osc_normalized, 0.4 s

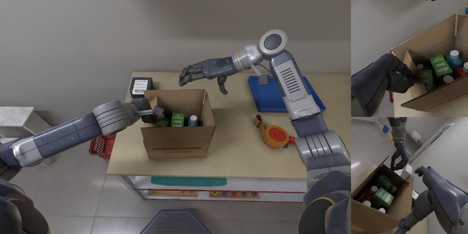R 516 -101 331, 7 29 -95, 0 96 29, 96, tips 15 -36 106, 21 130 107, 4 130 108, -13 130 105, -30 123 86. L 458 91 239, 7 -20 -98, -100 -2 -7, 0, tips 14 -41 123, 21 -51 126, 5 -49 125, -13 -51 122, -28 -53 109. Base. Head -1 55. Camera 106 0 748, 58 -1 -82, -1 -100 0

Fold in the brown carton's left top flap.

[0.000, -0.004, 0.000, 0.000, 0.000, 0.000, -1.00, 0.000, 0.000, 0.000, 0.000, 0.000, 0.000, 0.000, 0.000, 0.000, 0.000, 0.000, 0.000, 0.000, 0.000, 0.000, 0.003, -0.135, -0.248, 0.000, 0.000, 0.000, 1.00, 0.000, 0.000, 0.000, 0.000, 0.000, 0.000, 0.000, 0.000, 0.000, 0.000, 0.000, 0.000, 0.000, 0.000, 0.000, 0.000, 0.000, 0.000, 0.000, 0.000]
